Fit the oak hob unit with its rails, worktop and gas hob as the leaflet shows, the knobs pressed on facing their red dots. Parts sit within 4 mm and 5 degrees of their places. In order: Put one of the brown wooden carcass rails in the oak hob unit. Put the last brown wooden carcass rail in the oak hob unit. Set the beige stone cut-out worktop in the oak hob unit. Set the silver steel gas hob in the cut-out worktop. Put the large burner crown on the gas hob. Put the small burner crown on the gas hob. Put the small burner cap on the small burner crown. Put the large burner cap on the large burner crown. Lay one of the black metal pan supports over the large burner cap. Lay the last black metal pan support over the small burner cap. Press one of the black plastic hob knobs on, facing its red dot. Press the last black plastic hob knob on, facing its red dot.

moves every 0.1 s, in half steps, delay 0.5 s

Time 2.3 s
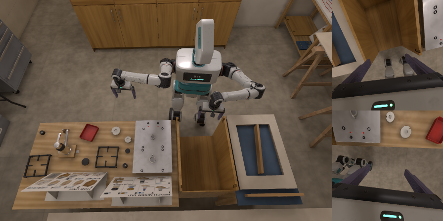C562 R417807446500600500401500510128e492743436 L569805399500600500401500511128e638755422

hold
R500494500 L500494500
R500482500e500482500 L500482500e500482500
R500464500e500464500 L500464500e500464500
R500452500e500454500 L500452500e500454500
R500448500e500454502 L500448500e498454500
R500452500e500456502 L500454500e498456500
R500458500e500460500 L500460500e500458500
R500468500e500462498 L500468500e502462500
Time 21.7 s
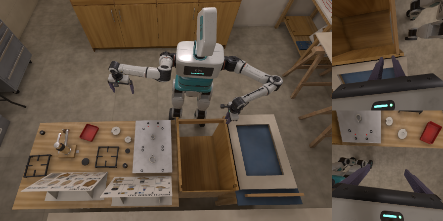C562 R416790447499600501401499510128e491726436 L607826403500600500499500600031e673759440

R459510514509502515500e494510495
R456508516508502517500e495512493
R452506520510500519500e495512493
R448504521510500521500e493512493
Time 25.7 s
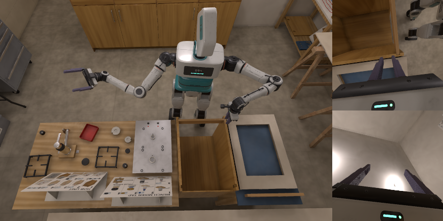C562 R337749440443449435540552424128e441801457 L607826403500600500499500600031e673759440

R551582467596466569500e455462592
R552582461594462567500e462448565
R544566460581466558500e471448529
R534546463566472548500e482456504
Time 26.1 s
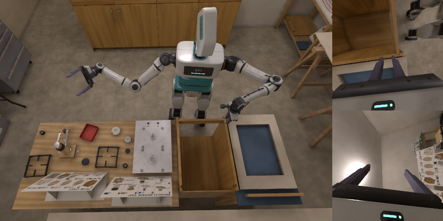C562 R341756435461473412514593465128e433805474 L607826403500600500499500600031e673759440

R523530468554478543500e487462491
R514520475548482541500e491466487
R509516485546484540500e491468487
R503514492547484538500e493468489
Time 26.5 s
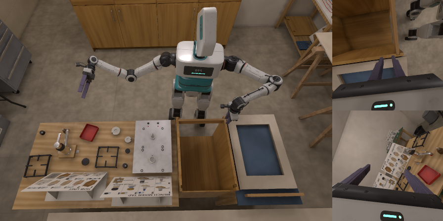C562 R353775426485533407461585536128e423795494 L607826403500600500499500600031e673759440

R498510502545484538500e493470491
R493508511545486536500e493470493
R490504517545486534500e495472493
R486500523545488534500e494472497
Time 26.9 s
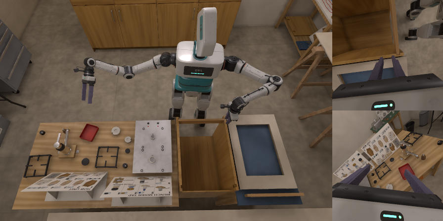C562 R357782420483564425431546556128e421788491 L607826403500600500499500600031e673759440

R483498529545490532500e496474504
R481496536545492530500e496476504
R480492538546492528500e496476500
R480490540546492526500e498480504
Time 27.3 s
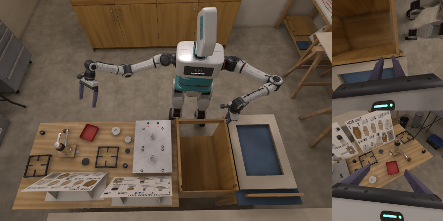C562 R356784421469580449417504556128e419781490 L607826403500600500499500600031e673759440

R480488540542494524500e497482508
R480488540538494520500e497482510
R483490535537494515500e497480508
R485494529531494511500e497480510
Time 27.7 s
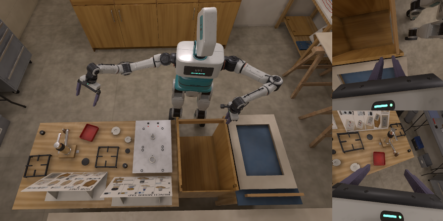C562 R352783428452584475417465544128e418776490 L607826403500600500499500600031e673759440

R490498521526492506500e497484508
R491502515520490502500e497486510
R491508511516490498500e497488508
R493514507513492493500e497488508
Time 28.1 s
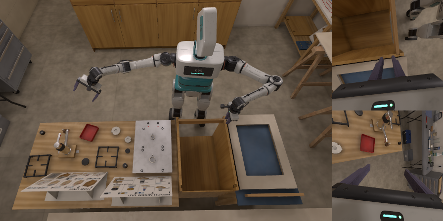C562 R349781436440580496422443527128e418773492 L607826403500600500499500600031e673759440

R496518504507492491500e497488508
R496518502503490490500e499488510 Le500498502
R498520502503490490500e501490510
R498520502501492488500e501492510
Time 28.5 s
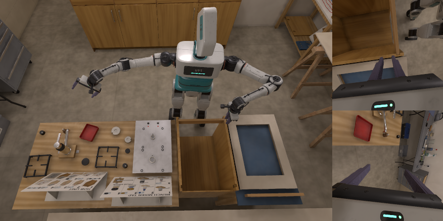C562 R346780441435576509425435508128e417768494 L607826403500600500499500600031e673759440

R498522502499494488500e499490510 Le496504500
R498522504499494490500e501492510
R499520506499494490500e501496510
R500520504497494490500e501496510
